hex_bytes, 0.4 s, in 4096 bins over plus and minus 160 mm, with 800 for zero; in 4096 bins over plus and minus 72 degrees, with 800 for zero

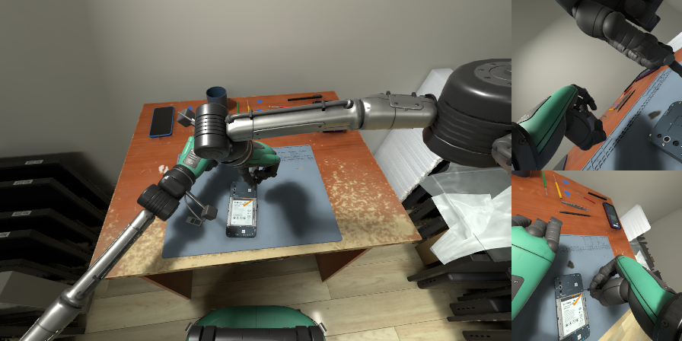R -6 417 289, -1 99 -14, 67 11 73, 0, tips 13 38 124, 21 48 122, 4 54 123, -9 33 67, -19 34 62. L -94 434 401, 26 63 73, -38 76 -52, 10, tips 17 -29 107, 18 -65 108, 6 -43 74, -10 -40 66, -21 -40 60. Base. Head 0 44. Camera 1259, 0 80 60, 100 0 0

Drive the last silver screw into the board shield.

8048107F5826827995FEC800800800800800800800800800800800800800800800800800800800800800E47800800800800800800800800800800800800800800800800800800800800
